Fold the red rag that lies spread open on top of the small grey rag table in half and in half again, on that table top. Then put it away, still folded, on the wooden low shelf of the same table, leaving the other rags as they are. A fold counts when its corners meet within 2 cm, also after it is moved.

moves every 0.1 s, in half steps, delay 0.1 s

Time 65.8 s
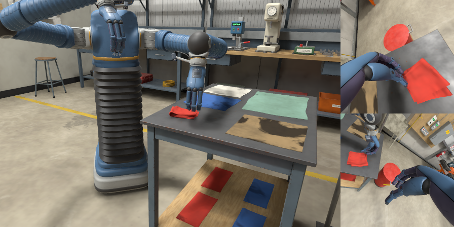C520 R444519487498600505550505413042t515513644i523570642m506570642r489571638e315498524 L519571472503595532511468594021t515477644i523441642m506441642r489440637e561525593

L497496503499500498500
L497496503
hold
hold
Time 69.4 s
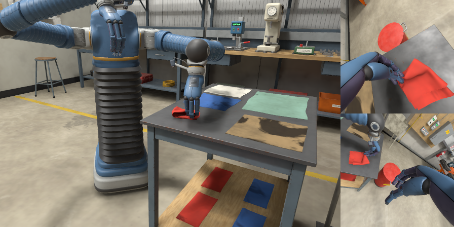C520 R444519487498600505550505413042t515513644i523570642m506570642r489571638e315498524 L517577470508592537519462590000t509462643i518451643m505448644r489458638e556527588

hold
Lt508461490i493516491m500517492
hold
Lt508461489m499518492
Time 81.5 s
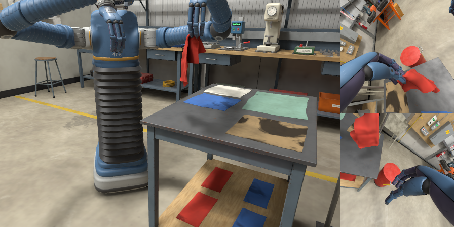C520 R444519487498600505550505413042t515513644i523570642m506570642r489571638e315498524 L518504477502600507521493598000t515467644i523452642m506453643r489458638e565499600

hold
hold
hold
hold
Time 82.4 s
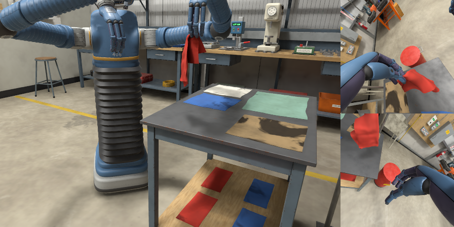C520 R444519487498600505550505413042t515513644i523570642m506570642r489571638e315498524 L518504477502600507521493598000t515467644i523452642m506453643r489458638e565499600

hold
hold
R498496501
R507498499500502497500t500496500i500504500m500504500r500504500 L500496503500494500500
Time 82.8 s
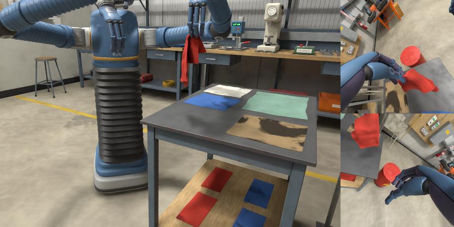C520 R444519487498600505550505413042t515513644i523570642m506570642r489571638e315498524 L518504477502600507521493598000t515467644i523452642m506453643r489458638e565499600

R517498496504506492500 L501494502500488500500
R532502492506510485500 L505494503500478500500
R544504487508514478500 L507494505500472500500
R554508487509516477500 L509494505499466498500
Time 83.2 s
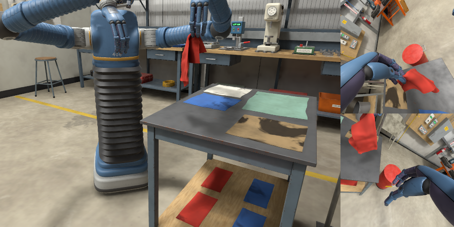C520 R451520485508599508544504410050t515509644i523574642m506574642r489575638e319501523 L520504478500600507507493600000t515467644i523452642m506453643r489458638e566498601

R557506487510516474500 L511492504499464498500e497484500
R558506486508516472500 L511492504500462500500
R557506484508518472500 L509492505500462500500
R558508486507518474500 L509494505500464500500
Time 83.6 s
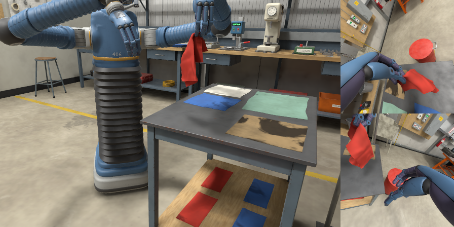C520 R464521482525596513535503406050t515509644i523574642m506574642r489575638e324505522 L522503478499600507483493598000t515467644i523452642m506453643r489458638e566495602

R557508487506516472500 L511494504499464498500
R558508489506516472500 L511494504499462498500
R557508487506516472500 L509492505500462500500
R560508488504516471500 L509492505500464500500e490490490
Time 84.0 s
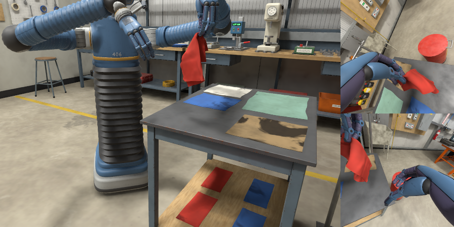C520 R478523479545588513524502403050t515509644i523574642m506574642r489575638e331512520 L525503479497600506456493590000t515467644i523452642m506453643r489458638e566493602

R558510489503518472500 L509494505502464499500e488486492
R558508489503518472500 L509492505502464499500
R558510489502516470500 L509494505500462500500m500505498
R560504488499516470500 L511490504499462498500
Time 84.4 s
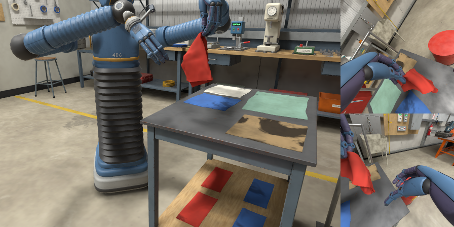C520 R493525475566575508511501401050t515509644i523574642m506574642r489575638e340523519 L528502479495600505431493572000t515467644i523452642m506453643r489458638e563490601

R561510492500516472500 L511492507500464497500
R558510492500516472500 L509494505502466499500
R552508491500514474500 L508494504500468500500
R538504492499512480500 L505496503500474500500
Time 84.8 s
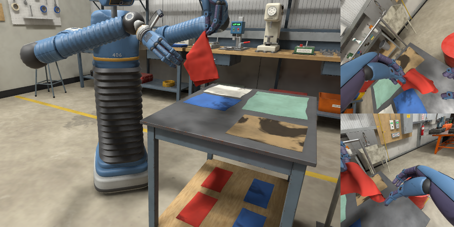C520 R507527472579561500500500400050t515509644i523574642m506574642r489575638e349532520 L531502480494600504415493552000t515467644i523452642m506453643r489458638e561488598

R525500495500508487500 L503494503500482500500
R511498501499504493500 L500494503
L497494503500498497500
L497496503
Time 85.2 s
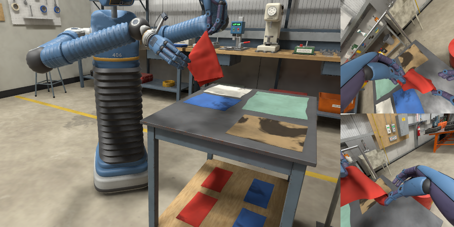C520 R511528472583556497496500400050t515509644i523574642m506574642r489575638e352535520 L532502480494600503411493545000t515467644i523452642m506453643r489458638e560488597

hold
hold
hold
hold
hold
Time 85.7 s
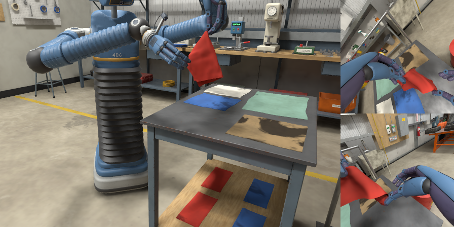C520 R511528472583556497496500400050t515509644i523574642m506574642r489575638e352535520 L532502480495600503411494545000t515467644i523452642m506453643r489458638e560488597

hold
R498498501
R500506503500500497500
R502518506501500494500
R506530508500500490500
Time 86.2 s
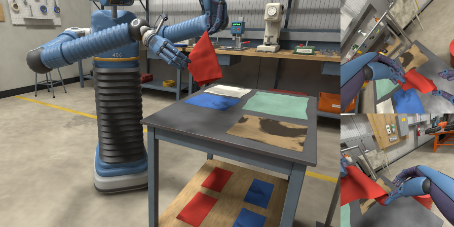C520 R511529472584555497496500400050t515509644i523574642m506574642r489575638e352537521 L532502480494600503411494545000t515467644i523452642m506453643r489458638e560488597

R513536510500500487500
R526532507500500484500
R534524503499500486500
R538514500498500488500
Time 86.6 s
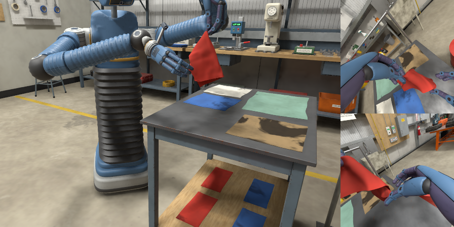C520 R515535473588548497496500400050t515509644i523574642m506574642r489575638e353545522 L532502480495600503411494545000t515467644i523452642m506453643r489458638e560488597

R537508498500500490500
R526500497
R517498499
R507496499
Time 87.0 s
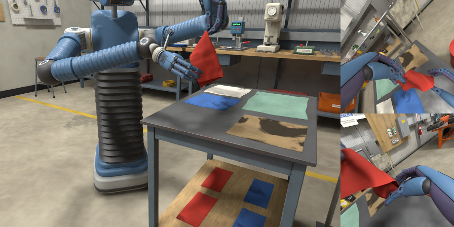C520 R523538472591542497497500400050t515509644i523574642m506574642r489575638e360549524 L532502480494600503411494545000t515467644i523452642m506453643r489458638e560488597

hold
hold
Ri500498500m500498500r500498500
Rt500504500i500494500m500494500r500494500
Rt500507500i500491500m500491500r500491500
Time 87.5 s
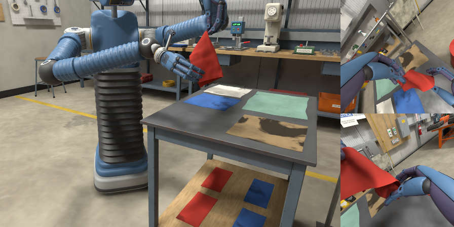C520 R524538472591542497497500400049t515509644i523573642m506573642r489574638e361549524 L532502480495600503411494545000t515467644i523452642m506453643r489458638e560488597

Rt500510500i500489500m500490500r500490500
Rt500511500i500489500m500490500r500490500
Rt500512500i500489500m500489500r500489500
Rt500510500i500494500m500494500r500494500
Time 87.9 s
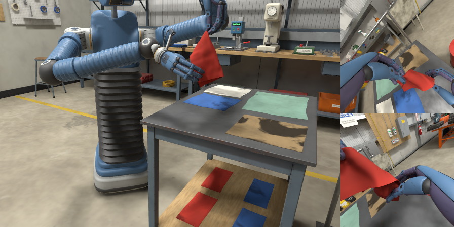C520 R524538472591542497497500400027t515519644i523561643m506562642r489563638e361549524 L532502480494600503411494545000t515467644i523452642m506453643r489458638e560488597

Rt500505500i500496500m500495500r500495500
Rt500501500i500498499m500499499r500497500
Rt501512500i498491497m500495498r500494500
Rt501525497i497486494m499493496r500493500
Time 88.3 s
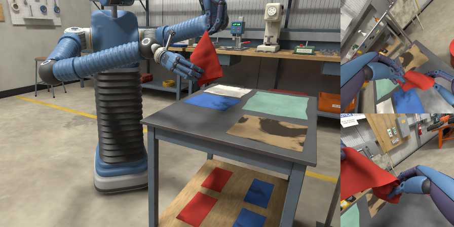C520 R524538472591542497497500400011t515528644i523553642m506554642r489554638e361549524 L532502480494600503411494545000t515467644i523452642m506453643r489458638e560488597

Rt501526497i498487495m499493497
Rt501516498i499490497m500495499r500495500
Rt502510499i499492498m500496500r500496500
Rt501505499i498493498m500497500
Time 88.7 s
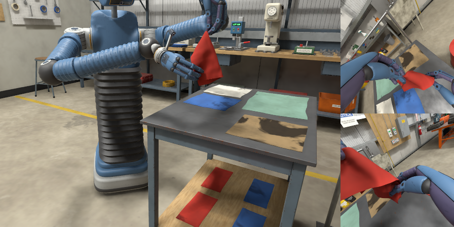C520 R524538472591542497497500400000t514537644i524550642m506550641r489547638e361549524 L532502480495600503411494545000t515467644i523452642m506453643r489458638e560488597

Rt501503499i499495498m500498500r500498499
Rt501502500i499496499
Rm500498500r500498500
Rt501501500
hold
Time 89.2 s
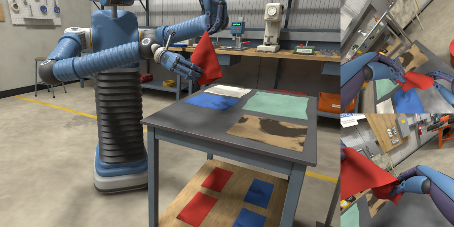C520 R524538472591542497497500400000t514534644i523548642m506548641r489543637e361549524 L532502480495600503411494545000t515467644i523452642m506453643r489458638e560488597

Ri500498499m500499500
Rt501501500i500498500
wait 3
Rt501501500
hold
Rt501502500
hold
R496500501
R493504501
